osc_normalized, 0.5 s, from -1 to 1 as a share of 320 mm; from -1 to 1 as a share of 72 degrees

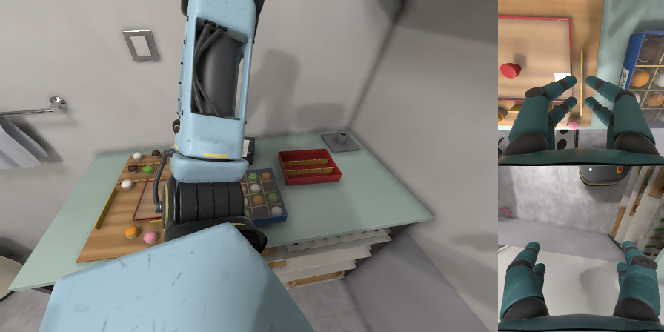R 484 -204 244, 0 0 -100, 0 100 0, 112, tips 19 -66 131, 19 66 131, -19 66 131, -19 -66 131. L 82 509 85, 0 0 -100, 98 -21 0, 12, tips 19 14 131, 19 -14 131, -19 -14 131, -19 14 131. Base. Head 70 44. Camera 81 77 560, 25 67 -70, 94 -35 0

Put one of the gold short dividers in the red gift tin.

[0.000, 0.001, 0.000, 0.000, 0.000, 0.000, -1.00, 0.000, 0.000, 0.000, 0.000, 0.000, 0.000, 0.000, 0.000, 0.000, 0.000, 0.000, 0.000, 0.000, 0.006, -0.137, 0.000, 0.000, 0.000, 0.78, 0.000, 0.000, 0.000, 0.000, 0.000, 0.000, 0.000, 0.000, 0.000, 0.000, 0.000, 0.000, 0.000, 0.000, 0.000, 0.000, 0.000]
